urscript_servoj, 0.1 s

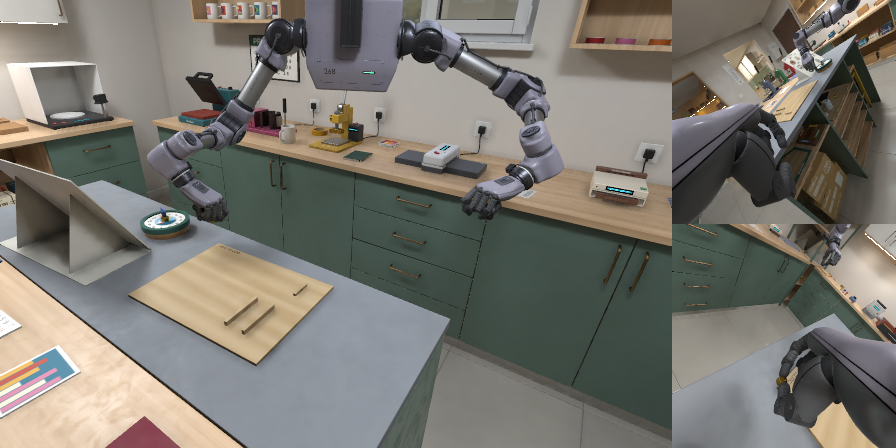R joints 5 33 95 70 -95 -82, 398 -357 943, 1 0 -100, 1 100 0, 0, tips 15 34 108, 22 56 109, 5 44 64, -12 41 57, -27 39 52. L joints -17 67 103 120 -53 -78, 380 381 1023, 14 -31 -94, -40 85 -34, 10, tips 15 -29 108, 22 -64 109, 5 -44 74, -11 -40 66, -27 -38 59. Torso joints 775. Base. Camera 1314 148 1453, -88 -13 -46, -16 99 2
servoj([0.0796, 0.5780, 1.6642, 1.2271, -1.6582, -1.4330]) # right
rq_move(254) # right
set_thumb([0.015, 0.034, 0.108]) # right
set_index([0.022, 0.056, 0.109]) # right
set_middle([0.005, 0.044, 0.064]) # right
set_ring([-0.012, 0.041, 0.057]) # right
set_little([-0.027, 0.039, 0.052]) # right
servoj([-0.3018, 1.1640, 1.8041, 2.1003, -0.9171, -1.3691]) # left
rq_move(229) # left
set_thumb([0.015, -0.029, 0.108]) # left
set_index([0.022, -0.064, 0.109]) # left
set_middle([0.005, -0.044, 0.074]) # left
set_ring([-0.011, -0.040, 0.066]) # left
set_little([-0.027, -0.038, 0.059]) # left
set_torso([0.775])
set_base([0.000, 0.000, 0.0000])

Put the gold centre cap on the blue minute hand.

servoj([0.0483, 0.7344, 1.6729, 1.3790, -1.6031, -1.4085]) # right
set_thumb([0.017, 0.040, 0.105]) # right
set_index([0.021, 0.049, 0.106]) # right
set_middle([0.005, 0.045, 0.063]) # right
set_ring([-0.012, 0.043, 0.056]) # right
servoj([-0.3024, 1.1643, 1.8052, 2.0995, -0.9160, -1.3685]) # left
set_index([0.022, -0.063, 0.109]) # left
set_ring([-0.011, -0.039, 0.066]) # left
